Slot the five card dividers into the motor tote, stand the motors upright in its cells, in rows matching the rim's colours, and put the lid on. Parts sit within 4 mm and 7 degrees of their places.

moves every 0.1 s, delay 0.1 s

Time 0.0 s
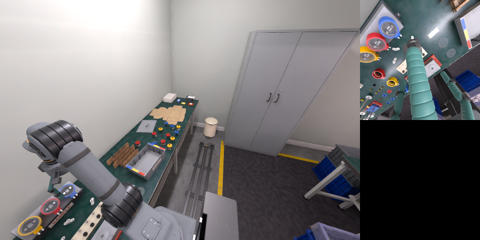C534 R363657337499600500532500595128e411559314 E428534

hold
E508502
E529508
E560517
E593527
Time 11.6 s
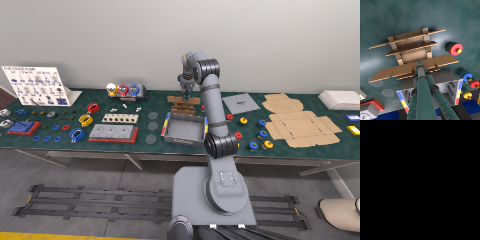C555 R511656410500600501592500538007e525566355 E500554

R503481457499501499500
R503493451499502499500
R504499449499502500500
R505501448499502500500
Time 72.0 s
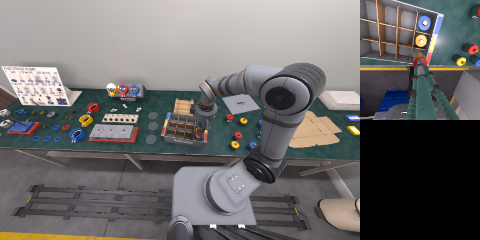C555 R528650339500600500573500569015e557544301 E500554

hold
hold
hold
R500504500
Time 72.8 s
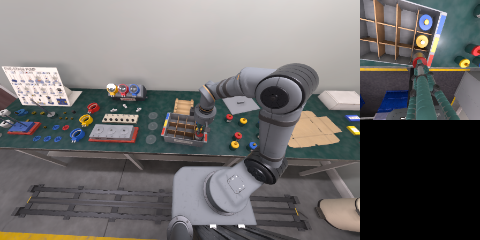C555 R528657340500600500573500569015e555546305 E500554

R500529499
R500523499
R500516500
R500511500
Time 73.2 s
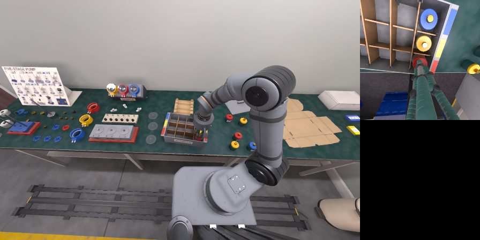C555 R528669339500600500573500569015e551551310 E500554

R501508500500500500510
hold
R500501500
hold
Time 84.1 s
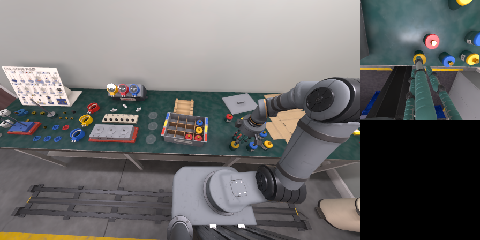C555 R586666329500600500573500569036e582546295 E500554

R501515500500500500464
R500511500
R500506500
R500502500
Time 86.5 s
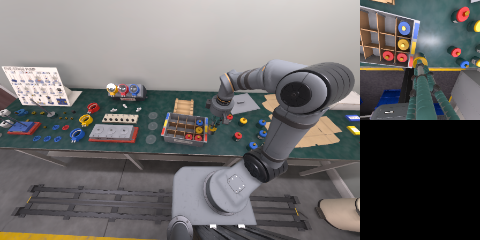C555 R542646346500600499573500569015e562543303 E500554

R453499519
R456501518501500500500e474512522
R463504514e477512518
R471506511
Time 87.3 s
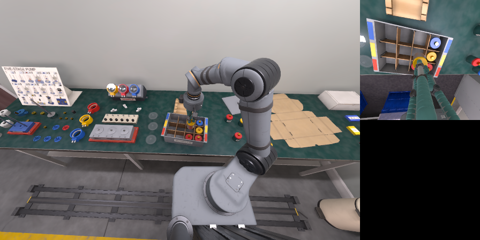C555 R515651357500600500573500569015e546549316 E500554

R501499500
hold
hold
hold
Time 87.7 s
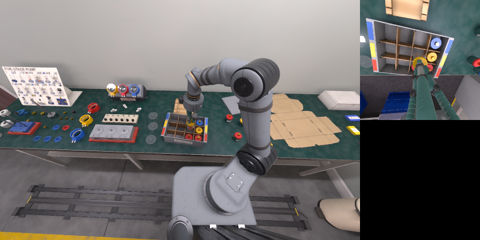C555 R515651357500600500573500569015e546549316 E500554

R501507500
R501516501
R500528501
R500535500
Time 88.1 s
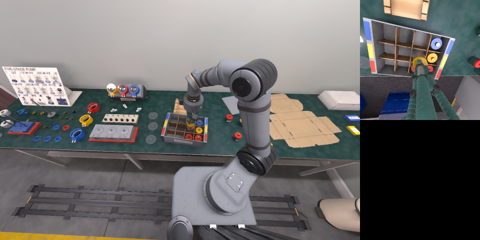C555 R515656358500600500573500569015e545552319 E500554

R500535499
R500528499
R501518499
R500511500500500500510
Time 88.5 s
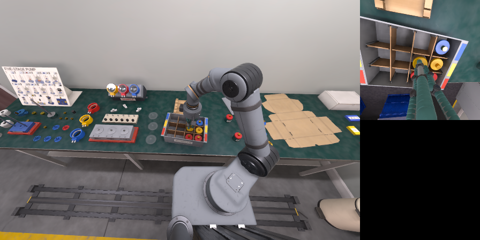C555 R515670357500600500573500569015e541557323 E500554

R500505500
hold
R500500500
hold
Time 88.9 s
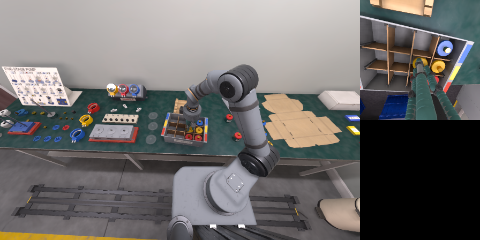C555 R515672358500600500573500569025e541558324 E500554

hold
hold
R500493500
R501485500
R507476502
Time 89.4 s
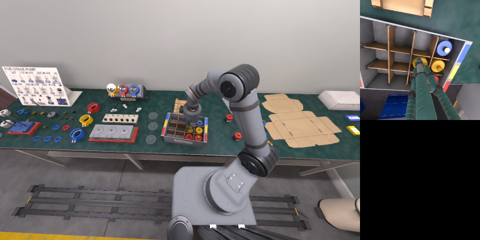C555 R516669358500600500573500569025e542556323 E500554

R516471506500500500511
R531477512
R543488515
R549496517
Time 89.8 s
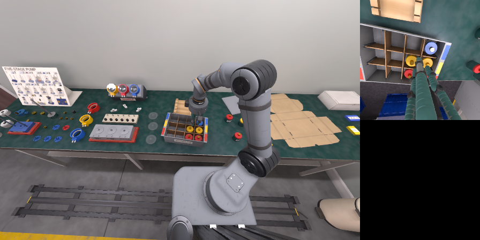C555 R525660361500600500572500569032e548552320 E500554

R551499518
R551500518
R551500518500500500500
R551500518
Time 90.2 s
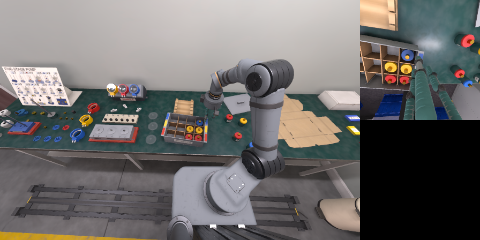C555 R550659370500600500572500569036e562552323 E500554

R550500518
R550501518
R550501518e525513509
R549501518e524513509
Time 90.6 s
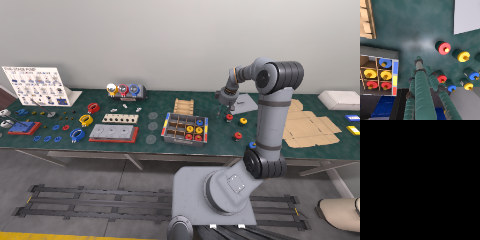C555 R569659376500600500572501569036e570555326 E500554

R547502517
R538506514
R530510511
R518513506
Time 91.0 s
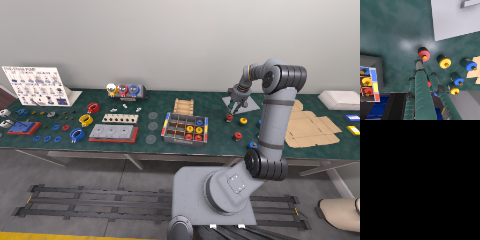C555 R589661383500600500572500569036e582561332 E500554

R508513503
R502508501
hold
R500500500500500500500
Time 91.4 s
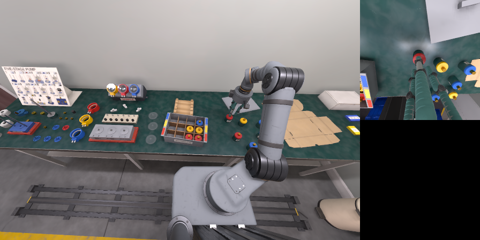C555 R591665384500600500573500569036e583563333 E500554

hold
hold
hold
hold
R500505501
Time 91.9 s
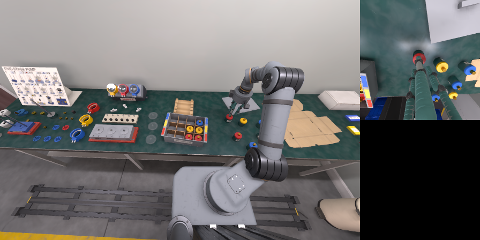C555 R591665384500600500572500569036e583563333 E500554

R500511501500500500496
R500515501
R500516501500500500464
R500511501
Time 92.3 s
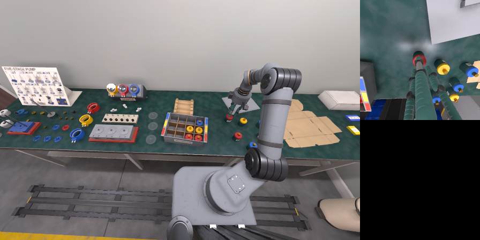C555 R592670384500600500572500569030e583566336 E500554

R500506500
hold
hold
R500495500
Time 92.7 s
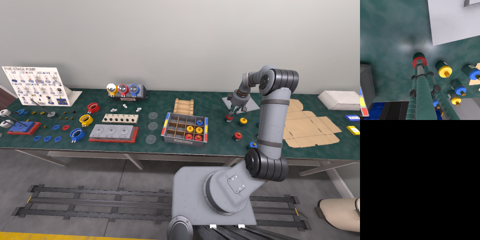C555 R592672385500600500572500569015e583567336 E500554

R500487500
R500472500
R498459499
R492452497
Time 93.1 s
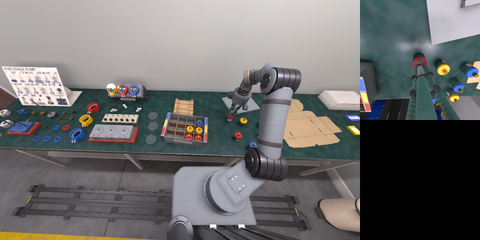C555 R591664384500600500572500569015e582562332 E500554

R483454494
R471465488
R459478483
R454490480
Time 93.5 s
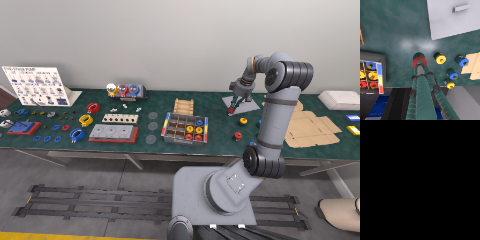C555 R582647380500600500572500569015e575553324 E500554

R452497480
R451500480e482494486
R451499479
R452499478
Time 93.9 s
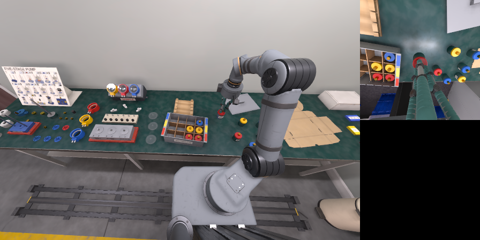C555 R561646372501600500572499569015e567549318 E500554

R451499479
R452500480
R452499479
R452499479500500500500
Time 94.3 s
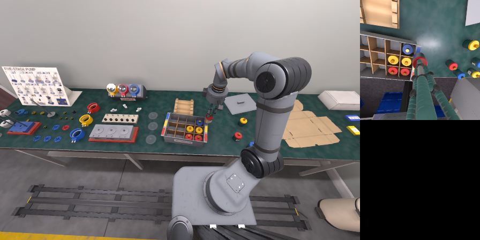C555 R540646363500600500572500569015e558546314 E500554

R451499479
R451500479
R452499480
R453499480
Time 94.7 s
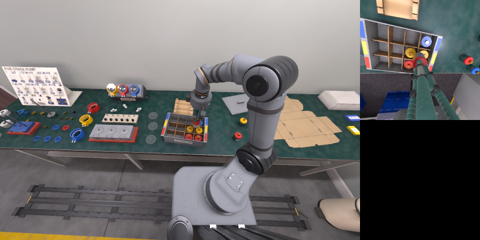C555 R519646354501600500573499569015e548546312 E500554

R455500480
R461503483
R469506487
R481509492
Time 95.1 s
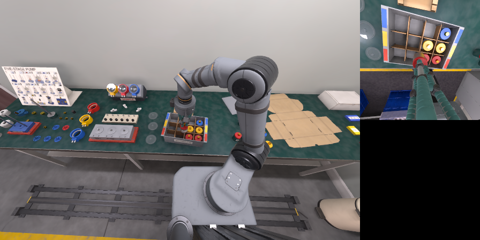C555 R502647347501600500572499569015e541546312 E500554

R491510496
R498506499
R500501500
hold
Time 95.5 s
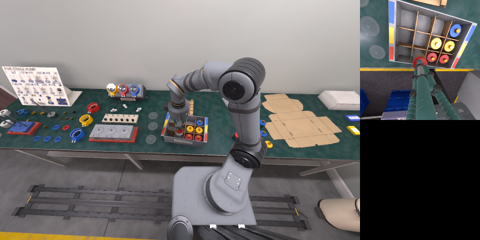C555 R497650345500600500572500569015e536548313 E500554

hold
hold
R500504500
R500510500
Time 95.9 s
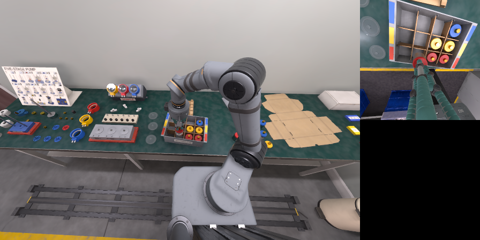C555 R497651345500600500572500569015e536548314 E500554

R500520499
R501527499
R501531500e491514506
R500530500e490517507
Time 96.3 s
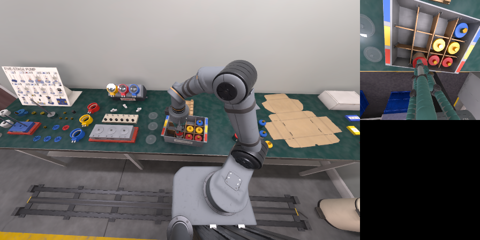C555 R497662345500600500572500569015e533552316 E500554

R500524500
R500516500
R501510499
R500507499500500500510
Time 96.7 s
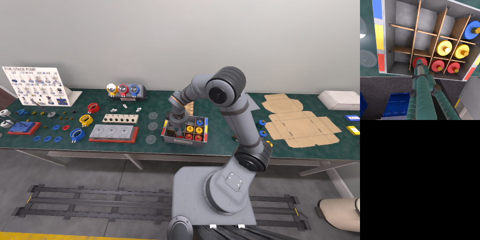C555 R497671345500600500573500569015e530557319 E500554

R500504500
hold
R500500500
hold
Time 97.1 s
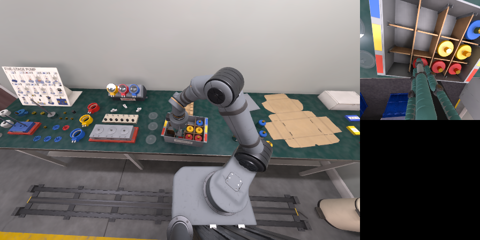C555 R497672345500600500573500569025e529557319 E500554

hold
R500494500
R501486500
R506476500
R515471500500500500511
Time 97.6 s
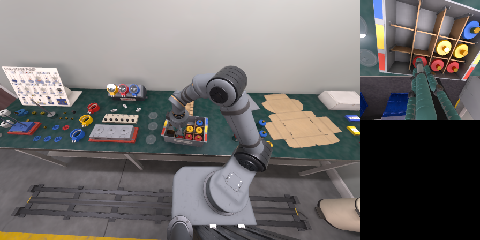C555 R498666345500600500572500569025e532554317 E500554

R531476501
R544487501
R550495500
R552499500
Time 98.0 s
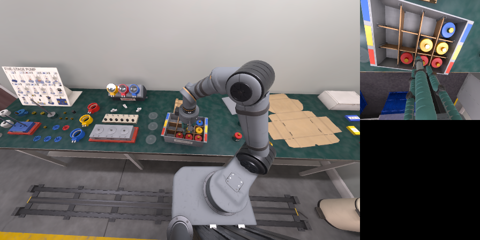C555 R515659345499600500572500569036e546548312 E500554

R552500500
R552500501
R553500501
R553500501
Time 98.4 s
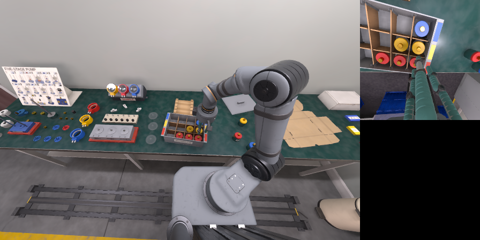C555 R538659345499600500572500569036e559546307 E500554

R552500500
R552500500
R552500501
R552500501
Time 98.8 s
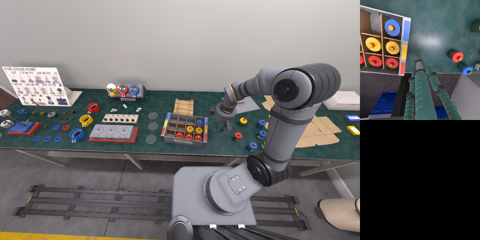C555 R560659345499600500572500569036e570545304 E500554

R553500501
R552500500e523505494
R550501500
R545502500500500500500
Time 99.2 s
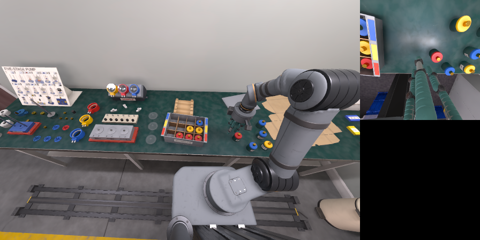C555 R580659345500600500573500569036e577546302 E500554

R538506501
R530510501
R518513501
R508513500
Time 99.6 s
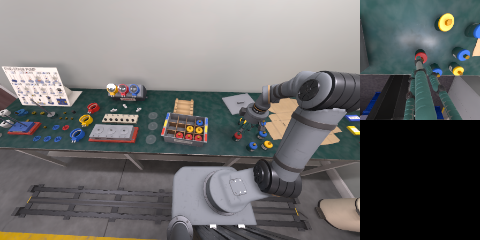C555 R596663345499600500572501569036e587549304 E500554

R502508501
hold
hold
hold
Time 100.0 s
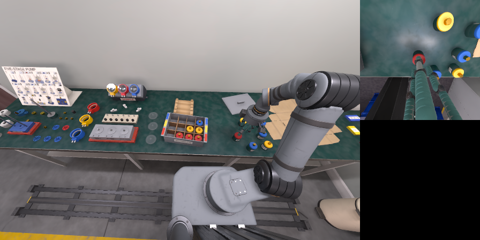C555 R597665345500600500573500569036e587550305 E500554

hold
R499505500
R499511499500500500496
R499515500
R500516500500500500464
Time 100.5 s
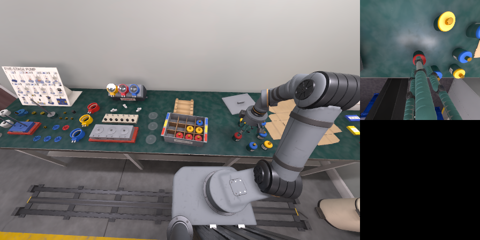C555 R596667345500600500573500569036e587551306 E500554

R500512500
R500506500
R500502500
hold
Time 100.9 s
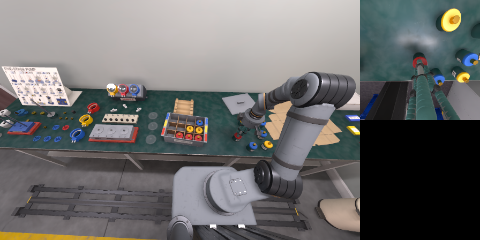C555 R596672345500600500572500569015e588553309 E500554

hold
R500494499
R500486500
R500472501
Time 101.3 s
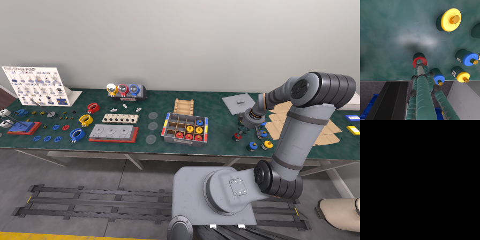C555 R596671345500600500573500569015e587552307 E500554

R498459500
R491453500
R481454500
R467466502
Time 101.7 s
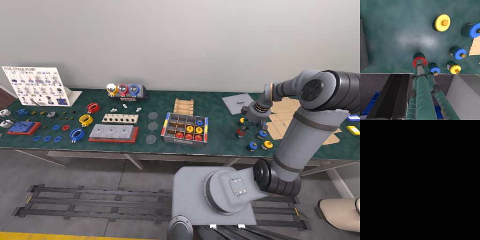C555 R593654345500600500573500569015e583544297 E500554

R455480502
R449491501
R447497501
R447499500
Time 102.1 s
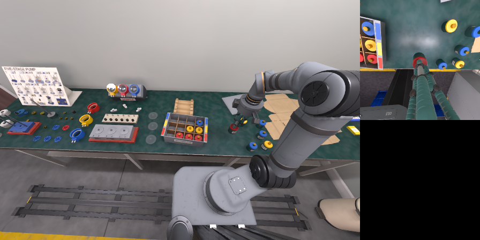C555 R574646345500600500573500569015e574542296 E500554

R447500500
R447499501500500500500
R447500501
R446500501e480503511
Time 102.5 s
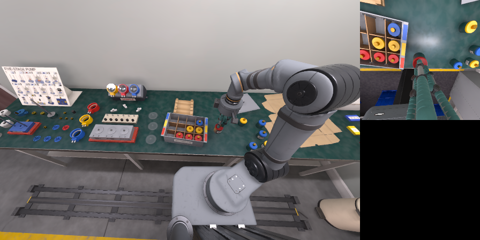C555 R554646346501600500573499569015e568541298 E500554

R447500501e479504512
R448499500e477505513
R447499501
R447499501
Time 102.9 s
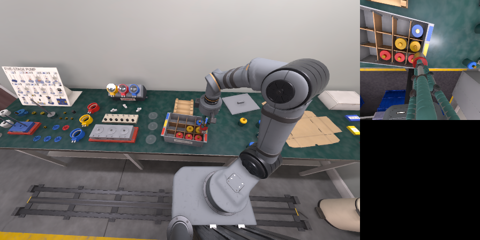C555 R528646346501600500573500569015e555544306 E500554

R447499501
R447500501
R447500501
R448500501
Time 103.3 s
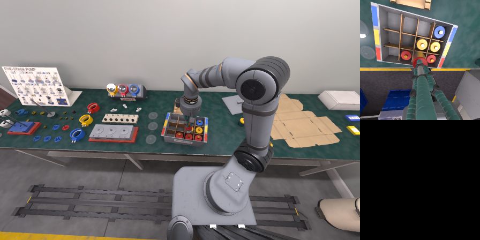C555 R505646347501600499573500569015e541546313 E500554

R451500501
R458503501
R467506501
R480509501
